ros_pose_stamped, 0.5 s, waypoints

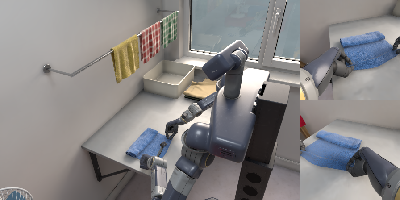R 387 -158 776, 1 53 -85, 100 -2 0, 0, tips 16 40 123, 16 55 124, 6 45 63, -10 43 56, -22 42 51. L 386 61 778, -1 -54 -84, -100 1 0, 0, tips 16 -39 123, 16 -55 124, 6 -45 63, -10 -43 56, -22 -42 51. Base. Camera -112 825 1808, 44 -70 -56, -87 -49 -7
right_pose: {position: {x: 0.3867, y: -0.1581, z: 0.7764}, orientation: {x: -0.684, y: -0.674, z: -0.198, w: 0.195}}
right_gripper: {position: 0.0000}
right_thumb: {thumb_x: 0.0165, thumb_y: 0.0399, thumb_z: 0.1229}
right_index: {index_x: 0.0165, index_y: 0.0554, index_z: 0.1237}
right_middle: {middle_x: 0.0063, middle_y: 0.0448, middle_z: 0.0626}
right_ring: {ring_x: -0.0099, ring_y: 0.0429, ring_z: 0.0559}
right_little: {little_x: -0.0218, little_y: 0.0417, little_z: 0.0507}
left_pose: {position: {x: 0.3862, y: 0.0608, z: 0.7779}, orientation: {x: 0.675, y: -0.683, z: 0.195, w: 0.199}}
left_gripper: {position: 0.0000}
left_thumb: {thumb_x: 0.0157, thumb_y: -0.0395, thumb_z: 0.1227}
left_index: {index_x: 0.0164, index_y: -0.0549, index_z: 0.1237}
left_middle: {middle_x: 0.0063, middle_y: -0.0447, middle_z: 0.0629}
left_ring: {ring_x: -0.0100, ring_y: -0.0433, ring_z: 0.0558}
left_little: {little_x: -0.0219, little_y: -0.0419, little_z: 0.0507}
base: {forward: 0.0000, left: 0.0000, turn_left: 0.000}

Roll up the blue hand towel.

right_pose: {position: {x: 0.3934, y: -0.1589, z: 0.8144}, orientation: {x: -0.671, y: -0.661, z: -0.241, w: 0.233}}
right_thumb: {thumb_x: 0.0195, thumb_y: 0.0708, thumb_z: 0.1068}
right_index: {index_x: 0.0224, index_y: 0.0263, index_z: 0.1075}
right_middle: {middle_x: 0.0063, middle_y: 0.0448, middle_z: 0.0625}
right_ring: {ring_x: -0.0100, ring_y: 0.0431, ring_z: 0.0558}
right_little: {little_x: -0.0214, little_y: 0.0417, little_z: 0.0507}
left_pose: {position: {x: 0.3952, y: 0.0614, z: 0.8143}, orientation: {x: 0.663, y: -0.671, z: 0.233, w: 0.237}}
left_thumb: {thumb_x: 0.0199, thumb_y: -0.0696, thumb_z: 0.1073}
left_index: {index_x: 0.0228, index_y: -0.0259, index_z: 0.1075}
left_middle: {middle_x: 0.0063, middle_y: -0.0445, middle_z: 0.0627}
left_ring: {ring_x: -0.0101, ring_y: -0.0436, ring_z: 0.0556}
left_little: {little_x: -0.0215, little_y: -0.0419, little_z: 0.0507}
base: {forward: 0.0000, left: -0.0001, turn_left: 0.000}
